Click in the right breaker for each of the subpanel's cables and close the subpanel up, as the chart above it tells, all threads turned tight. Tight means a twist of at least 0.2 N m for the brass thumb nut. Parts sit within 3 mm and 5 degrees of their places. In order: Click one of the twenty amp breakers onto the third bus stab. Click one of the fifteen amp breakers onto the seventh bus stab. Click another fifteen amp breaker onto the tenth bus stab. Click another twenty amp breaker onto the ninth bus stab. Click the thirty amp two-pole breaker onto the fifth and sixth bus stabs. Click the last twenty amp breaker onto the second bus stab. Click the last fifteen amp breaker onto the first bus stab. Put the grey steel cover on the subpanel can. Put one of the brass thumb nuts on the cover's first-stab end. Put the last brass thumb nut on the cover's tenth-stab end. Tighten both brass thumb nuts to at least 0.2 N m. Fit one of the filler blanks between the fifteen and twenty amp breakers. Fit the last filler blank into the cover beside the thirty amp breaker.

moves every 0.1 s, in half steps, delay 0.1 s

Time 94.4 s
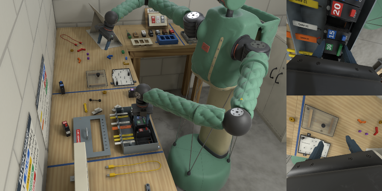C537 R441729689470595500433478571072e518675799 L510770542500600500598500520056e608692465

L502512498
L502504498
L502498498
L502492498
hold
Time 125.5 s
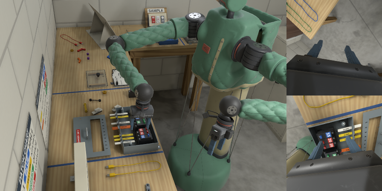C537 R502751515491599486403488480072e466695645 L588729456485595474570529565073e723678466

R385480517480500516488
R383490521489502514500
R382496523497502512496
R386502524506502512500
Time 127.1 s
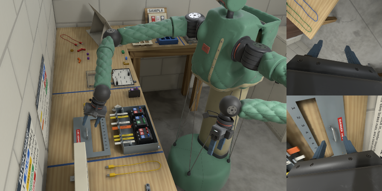C537 R441762526467594493408466481055e463694657 L588729456485595474570529565073e723678466

R494516501500500500495
R487532501
R485542501500500502485
R484544500
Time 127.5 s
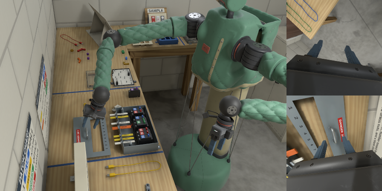C537 R439767526467594493408466481040e463698656 L588729456485595474570529565073e723678466

R486540499498498500496
R490530500
R494518501
R498506502
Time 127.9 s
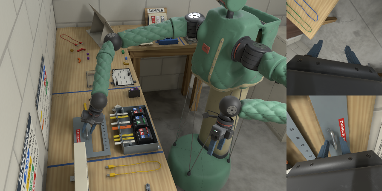C537 R436775526467594493408466480034e464701655 L588729456485595474570529565073e723678466

hold
hold
R500496502500500500466
hold
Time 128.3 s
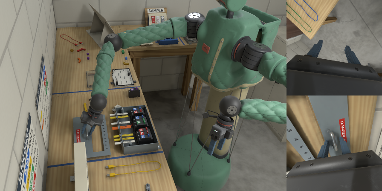C537 R435776525467594493408466480034e464701655 L588729456485595474570529565073e723678466

hold
hold
hold
hold
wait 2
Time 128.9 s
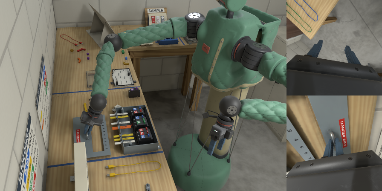C537 R435776525467594493408466480009e464701655 L588729456485595474570529565073e723678466

hold
R501496504
R501494504
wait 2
R502486502e504494482
R502476502
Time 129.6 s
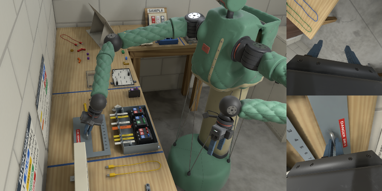C537 R435776526467594493408466480009e464701655 L588729456485595474570529565073e723678466

R505456503
R513442505
R523426507
R535422510
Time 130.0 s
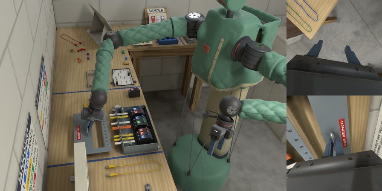C537 R437768526467594493408466480009e463697656 L588729456485595474570529565073e724677466

R552430514
R564446516
R574458519
R582470518
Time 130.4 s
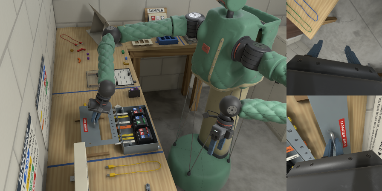C537 R448755528466594493408466480009e462691659 L588729456485595474570529565073e724677466

R586480519
R588486520
R589492522
R587496522
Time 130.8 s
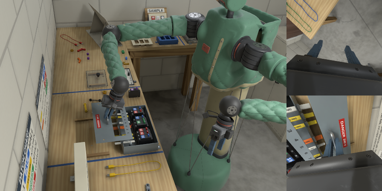C537 R467752532466594492408466480009e461690661 L588729456485595474570529565073e724677466

R587498522
R585498521500502500500
R587504522e504508480
R582506518e505508479
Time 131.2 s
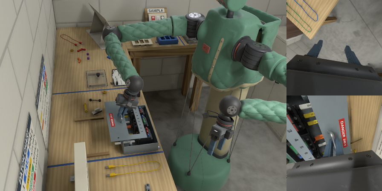C537 R485753536466594493408465481009e462691659 L588729456485595474570529565073e723677466

R568512515
R551516511
R529516508
R515510507
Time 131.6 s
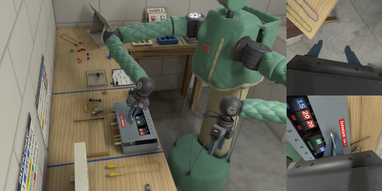C537 R496756538466594493408465481009e462693657 L588729456485595474570529565073e723678466

R503502505
R501498504
hold
hold
hold
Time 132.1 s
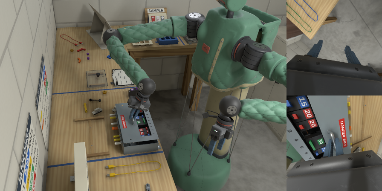C537 R497758538466594493408466481009e463694657 L588729456485595474570529565073e723678466

R502498502500500498500
R502504502
R502506502
R502506502498500500500
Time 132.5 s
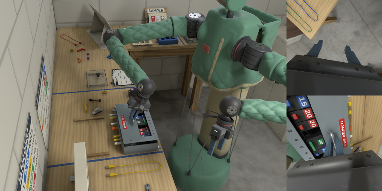C537 R497759538467594493408467481009e463695657 L588729456485595474570529565073e723678466

R502506502
R501506504
R501506504
R502506502
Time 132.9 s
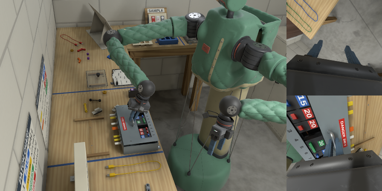C537 R497762538467594492408467481009e463697657 L588729456485595474570529565073e723678466

R502506502
R502504502
R502504502
R502504502
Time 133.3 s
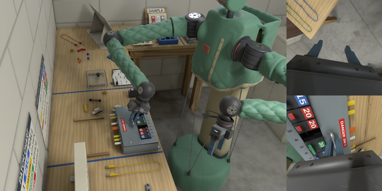C537 R497764538467594492408467481009e463698657 L588729456485595474570529565073e723678466

R502502502
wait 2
R499496504
R499496506
hold
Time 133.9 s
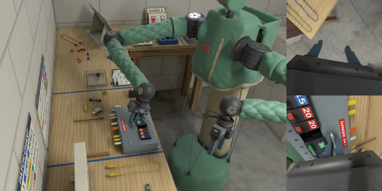C537 R497765538467594493408467481009e463698657 L588729456485595474570529565073e723677466

R501496504
hold
hold
hold
R502496502
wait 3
R502498502500500500517
hold
hold
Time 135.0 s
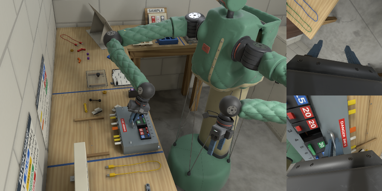C537 R497765538467594493408467481009e463698657 L588729456485595474570529565073e723678466

hold
R500498502
hold
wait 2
R501488504 L491498514
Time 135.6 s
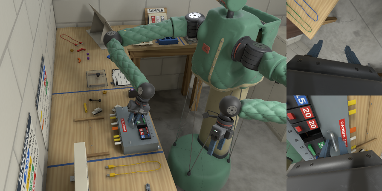C537 R497765538467594493408467481026e463698657 L588729456485595474570529565073e723678466

R498474508498502500500 L479500528
R492454517495504497500 L460502552
R485442529491508494500 L445504572502500500500
R472438551484512490500 L433504588503502503500
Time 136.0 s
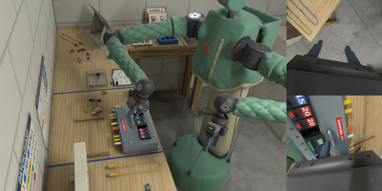C537 R496759540469595491407468484026e462696660 L582730463485595474570529565073e718677464

R462444569480516487500 L428504593505502505500e407490469
R454458586480516487500e490500621 L425504596507502508500
R448470595480518487500e495500632 L423506598507502508500
R445482600486518491500 L426508594507502506500
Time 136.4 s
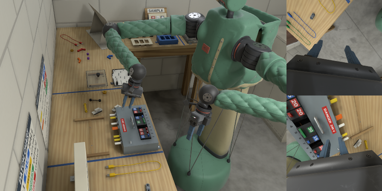C537 R487749555475595481403474498026e459694681 L567731482481596478570529565073e701675457

R445490600492518492500 L428510593507502506500
R444494602495520495500 L426508594507502506500
R442498604498522498500 L426506594507500506497
R444498604500520500500e519492599 L426506594505500503500e375502491
